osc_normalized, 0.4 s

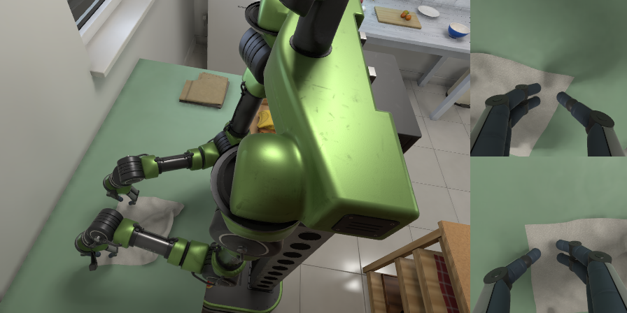R 509 -9 192, -2 -1 -100, -100 -7 2, 23, tips 0 -21 146, 12 20 146, -12 20 146. L 512 194 190, -1 -1 -100, 94 33 -2, 24, tips 0 21 146, 12 -20 146, -12 -20 147. Base. Camera 127 419 1190, 0 -58 -82, -99 -13 9

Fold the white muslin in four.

[0.002, 0.004, -0.006, 0.004, 0.006, 0.000, 0.63, 0.000, 0.000, 0.000, 0.000, 0.000, 0.000, 0.000, 0.000, 0.000, 0.000, 0.000, 0.000, 0.000, 0.000, 0.000, 0.62, 0.000, 0.000, 0.000, 0.000, 0.000, 0.000, 0.000, 0.000, 0.000, 0.000, 0.000, 0.000]
